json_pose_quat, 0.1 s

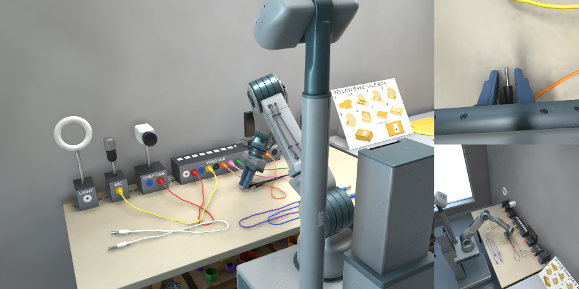R 576 -28 23, 1 46 -89, 100 -2 0, 22. Base. Camera -633 593 703, 86 -37 -35, -41 -91 -6
{"arm": {"position": [0.576, -0.028, 0.023], "rotation": [0.167, -0.692, -0.681, -0.170], "gripper": 0.022}, "base": [0.000, 0.000, 0.000]}

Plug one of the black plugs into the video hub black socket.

{"arm": {"position": [0.576, -0.028, 0.015]}}
